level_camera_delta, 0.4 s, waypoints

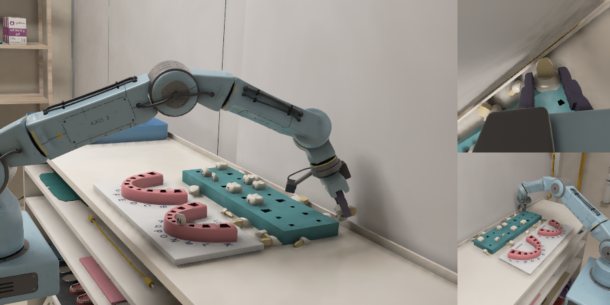R 284 414 1268, 45 89 3, 6 0 -100, 37. Base. Camera 471, 1 23 97, 100 -6 0

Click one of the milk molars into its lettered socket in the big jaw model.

R500484500500500500490
